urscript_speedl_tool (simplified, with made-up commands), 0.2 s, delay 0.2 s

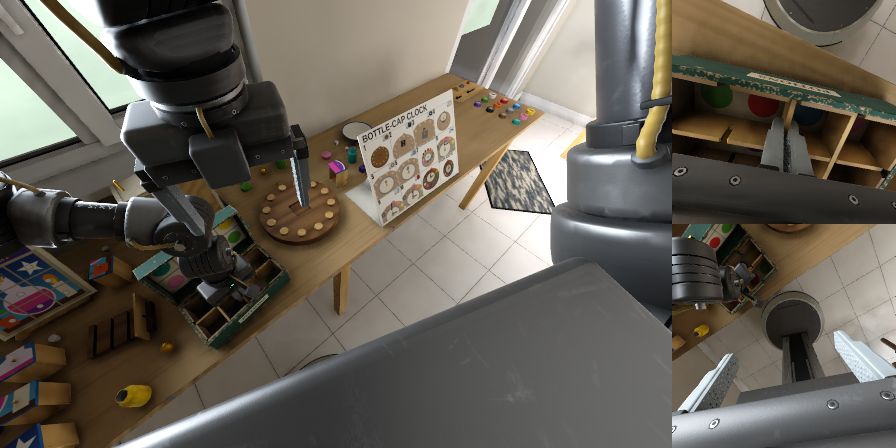R -97 214 176, 0 100 0, 94 0 34, 110. L -245 615 217, 0 100 0, -66 0 -75, 4. Base. Head -20 54. Camera 659, 0 81 58, 100 0 0

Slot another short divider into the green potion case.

right: speedl(in_tool([0.000, 0.000, 0.000, 0.00, 0.00, 0.00]), a=5)
right: rq_move(0)
left: speedl(in_tool([0.000, 0.000, 0.000, 0.00, 0.00, 0.00]), a=5)
left: rq_move(216)
set_base([0.000, 0.000, 0.00])
set_head([0.00, 0.00])
